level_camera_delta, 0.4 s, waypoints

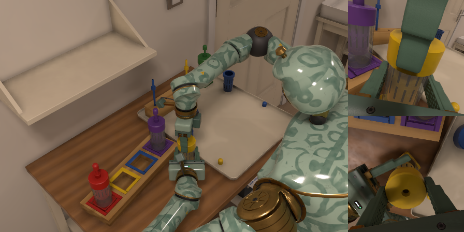R 8 878 880, 0 100 0, 22 0 98, 59. L 8 933 890, 2 14 99, 100 0 -2, 54. Base. Camera 1017, -2 66 75, 100 4 0

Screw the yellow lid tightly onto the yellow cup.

R500503500499600500490 L500500500500500500490 B500500500
